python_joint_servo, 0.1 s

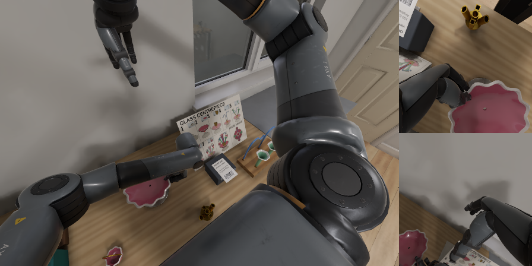R joints 98 68 -51 104 -96 99 -123, 489 -83 570, 0 0 -100, 100 0 0, 96, tips 17 -13 122, 29 106 123, 6 107 125, -18 107 121. L joints 72 4 -92 82 69 -93 -16, 416 -72 110, 28 79 -55, 26 49 84, 0, tips 17 -40 123, 24 -54 125, 6 -53 124, -13 -42 57. Torso joints 743. Base. Head -34 48. Camera 116 -44 716, 55 -37 -74, -56 -83 0
right.servo_j([1.703, 1.179, -0.883, 1.815, -1.673, 1.719, -2.143])
right.gripper.move(0.096)
right.move_thumb(0.017, -0.013, 0.122)
right.move_index(0.029, 0.106, 0.123)
right.move_middle(0.006, 0.107, 0.125)
right.move_ring(-0.018, 0.107, 0.121)
left.servo_j([1.261, 0.062, -1.601, 1.435, 1.203, -1.627, -0.283])
left.gripper.move(0.000)
left.move_thumb(0.017, -0.040, 0.123)
left.move_index(0.024, -0.054, 0.125)
left.move_middle(0.006, -0.053, 0.124)
left.move_ring(-0.013, -0.042, 0.057)
torso.move(0.743)
base.move(0.000, 0.000, 0.000)
head.move(-0.592, 0.838)

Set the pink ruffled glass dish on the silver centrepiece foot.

right.servo_j([1.704, 1.179, -0.883, 1.816, -1.673, 1.720, -2.142])
left.servo_j([1.258, 0.052, -1.609, 1.424, 1.199, -1.628, -0.281])
left.move_thumb(0.022, -0.073, 0.104)
left.move_index(0.022, -0.036, 0.115)
left.move_middle(0.006, -0.039, 0.116)
